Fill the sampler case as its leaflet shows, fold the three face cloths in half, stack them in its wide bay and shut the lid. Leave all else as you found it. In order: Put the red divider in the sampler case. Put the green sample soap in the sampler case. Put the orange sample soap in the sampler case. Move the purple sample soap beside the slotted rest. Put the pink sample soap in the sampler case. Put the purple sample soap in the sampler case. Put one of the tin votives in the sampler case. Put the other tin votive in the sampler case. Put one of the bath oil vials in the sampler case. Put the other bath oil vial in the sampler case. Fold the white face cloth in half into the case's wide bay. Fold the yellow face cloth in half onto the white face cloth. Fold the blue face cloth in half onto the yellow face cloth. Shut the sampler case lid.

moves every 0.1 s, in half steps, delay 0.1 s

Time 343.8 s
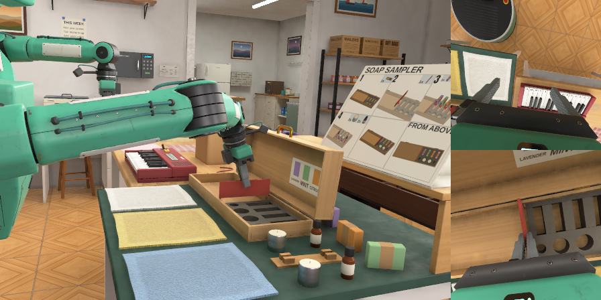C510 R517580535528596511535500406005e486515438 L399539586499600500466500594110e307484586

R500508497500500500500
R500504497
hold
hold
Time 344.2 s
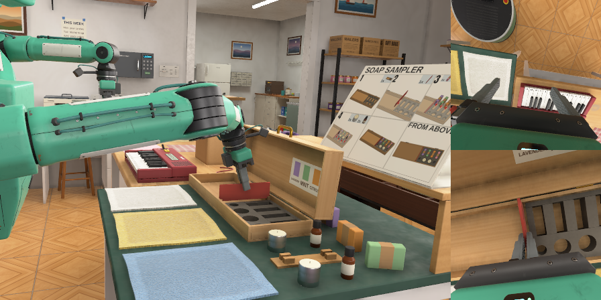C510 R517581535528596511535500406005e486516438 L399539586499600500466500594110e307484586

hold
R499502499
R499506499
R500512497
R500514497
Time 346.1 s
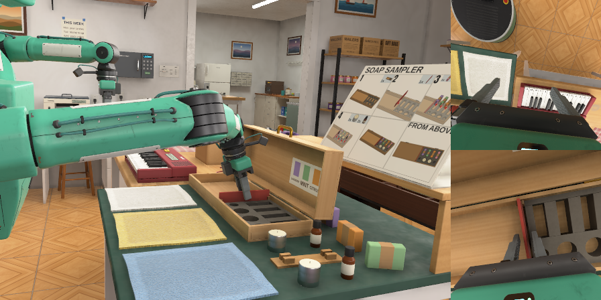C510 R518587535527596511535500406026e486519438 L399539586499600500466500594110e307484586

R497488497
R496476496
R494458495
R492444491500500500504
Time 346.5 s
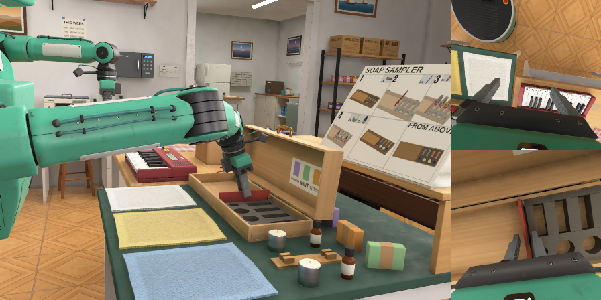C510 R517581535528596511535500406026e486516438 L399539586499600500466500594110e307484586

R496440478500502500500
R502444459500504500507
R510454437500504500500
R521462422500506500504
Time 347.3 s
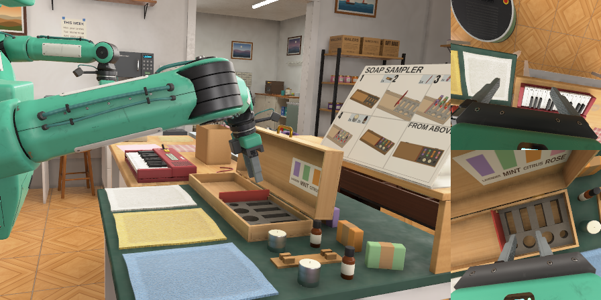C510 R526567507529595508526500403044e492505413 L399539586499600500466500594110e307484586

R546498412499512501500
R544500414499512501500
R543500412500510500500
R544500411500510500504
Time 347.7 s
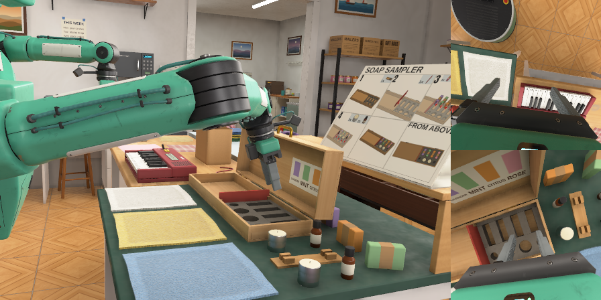C510 R536568488529596506518500402048e494506398 L399539586499600500466500594110e307484586

R546500412500512500500e499500441
R544500414500512500500
R543500412500512500500
R543500412500512500503
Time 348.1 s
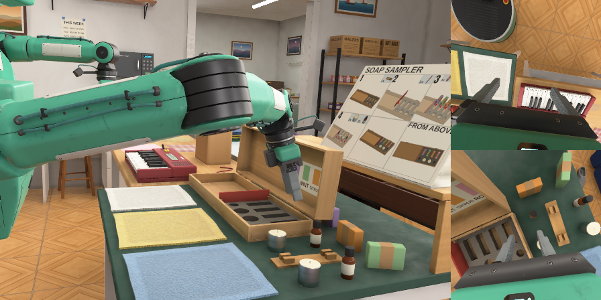C510 R545568472529596503510500401048e494506384 L399539586499600500466500594110e307484586

R546500412500510500500
R546500412499510499500
R544500414499512499500
R543500415500512500503e490504460
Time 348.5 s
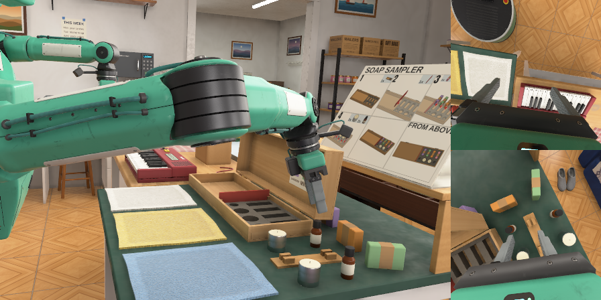C510 R555568454530595501502500400051e492508373 L399539586499600500466500594110e307484586

R542500417500510500500
R540498421500510500500
R529498440500508500500
R517498462
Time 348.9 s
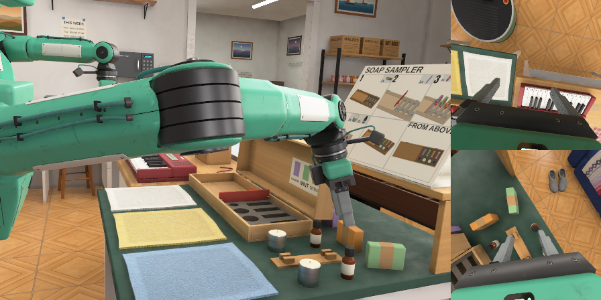C510 R564569437529596499495500400054e490509365 L400539586499600500466500594110e307484586

R507498483500502500500
hold
hold
hold
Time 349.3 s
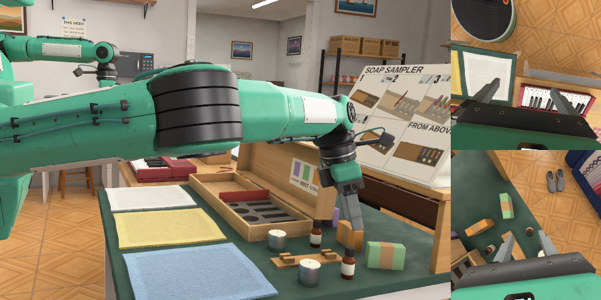C510 R565569436529596498494500400054e490510364 L399539586499600500466500594110e307484586

B501500500
B509502501
B523506503
B536510505
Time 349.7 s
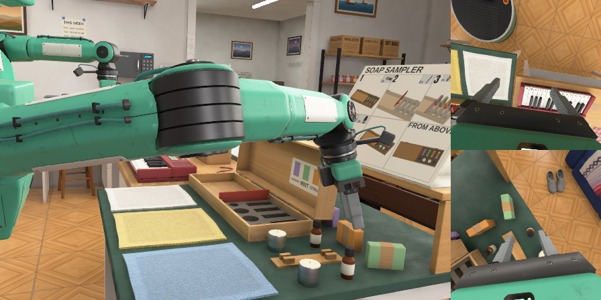C510 R568568438530596499495500400054e494510367 L402538588499600501466499594110e310484588

B542512506
R501502501 B539511505
B529508504
B513503502
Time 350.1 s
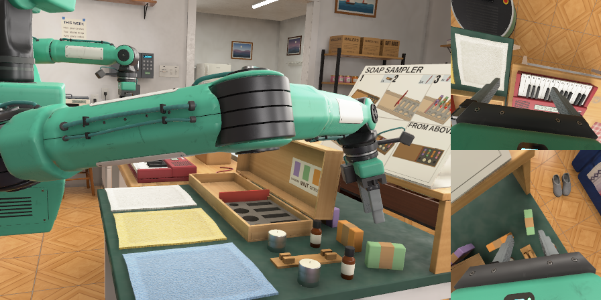C510 R583570453529596499496500400054e509510379 L415539600499600500464500593110e321484597

hold
hold
hold
hold
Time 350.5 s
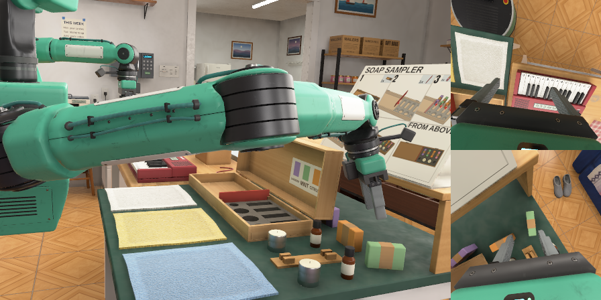C510 R582568452529596499496500400054e509510379 L414538599499600500464499593110e321484597

hold
hold
hold
hold
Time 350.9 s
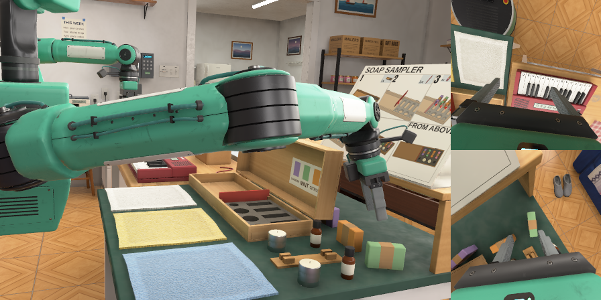C510 R583569452529596499496500400054e509510379 L414539599499600500464500593110e322484597

hold
R501506496
R504514493500502500497
R508526485
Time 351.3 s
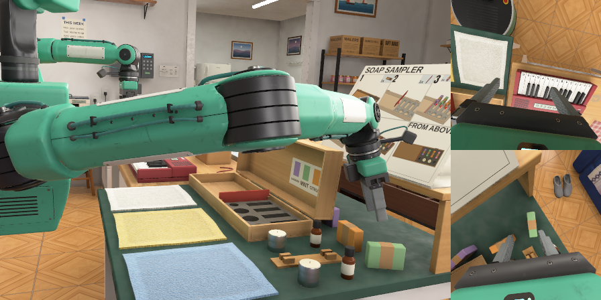C510 R583570452529596499496500400051e510510379 L414539599499600500464500593110e322484597

R510536482500504500500
R512542481501504499500
R513544482501504499496
R512542487
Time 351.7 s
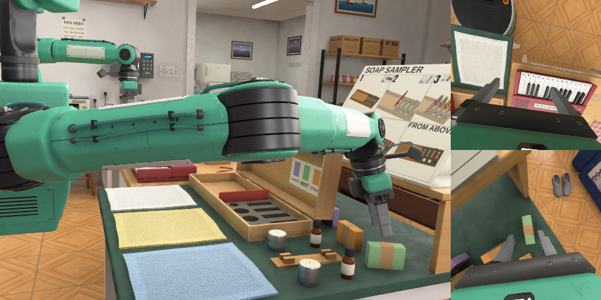C510 R586580448529596498493500400047e510515378 L414539599499600500464500593110e322484597

R511538491500502500500
R507532495
R505526497
R504518498
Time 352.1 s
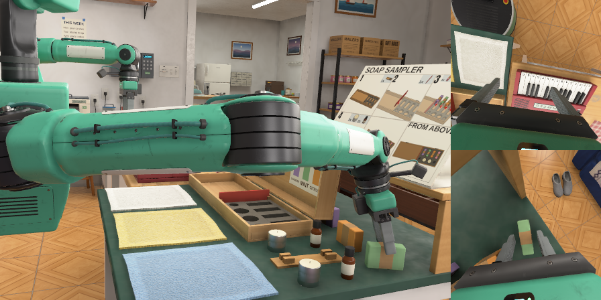C510 R588587447529596498492500400047e511518379 L414539599499600500464500593110e322484597

R501512499500500500497
R500504500
hold
hold
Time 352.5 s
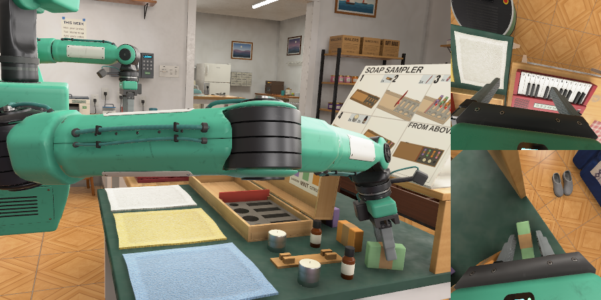C510 R588589447529596498492500400044e511519379 L414539599499600500464500593110e322484597

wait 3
R499498499500500500495
hold
R499498499500500500495
hold
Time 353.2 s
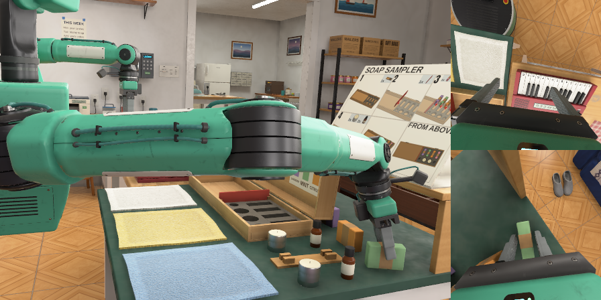C510 R588589447529596498492500400035e511519379 L414539599499600500464500593110e322484597

R499498499501500499495
hold
R499498499500500500495
hold
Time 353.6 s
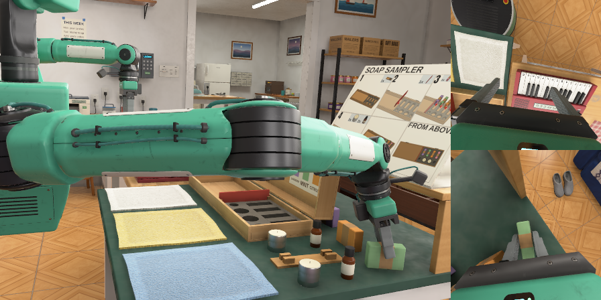C510 R588589447529596498492500400025e511519379 L414539599499600500464500593110e322484597

R499498499500500500495
hold
R499498499500500500495
hold
R499498499500500500504
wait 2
R497488497
R494476498
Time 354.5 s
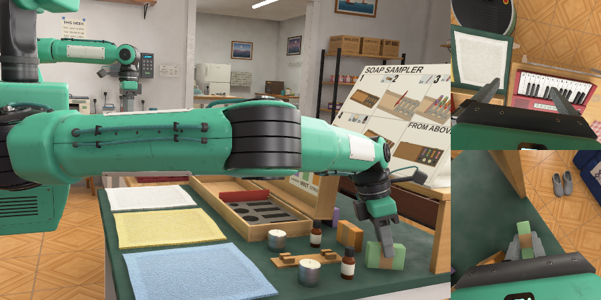C510 R588587447529596498492500400023e511519379 L414539599499600500464500593110e322484597

R493458499
R487446499
R477442501500498500500
R465446504500494500500e487472481
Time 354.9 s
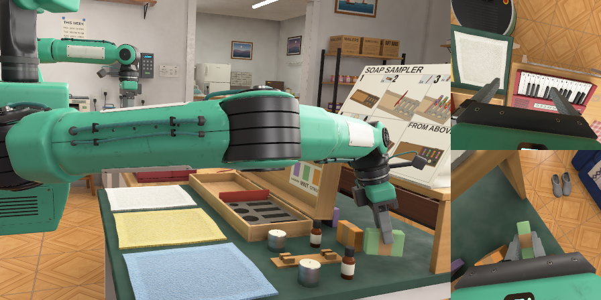C510 R586578448529596498493500400023e510515377 L414539599499600500464500593110e322484597

R444460506500486500500e486474474
R424472510500480500500
R413482514500478500500
R409484516500478500500
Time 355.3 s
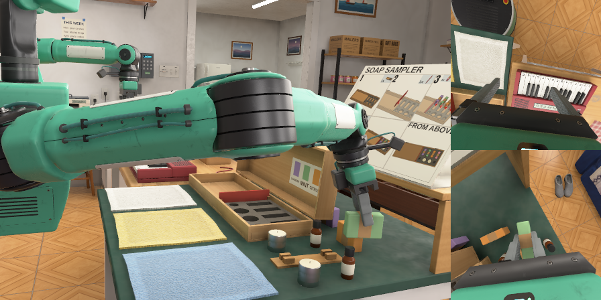C510 R569571450530595503508500400023e506510369 L414539599499600500464500593110e322484597

R411488523500478500500
R417490531499478501500
R434492551499482501500
R448496568501488501500e515486540
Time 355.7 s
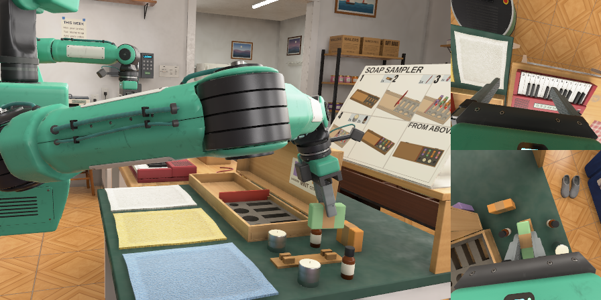C510 R554569457529595506521500402023e504509367 L414539599499600500464499593110e322484597

R460500582501492501500e522486560
R466500587500492500500e524490569
R467502588500492500500e523492574
R466502590501492499500
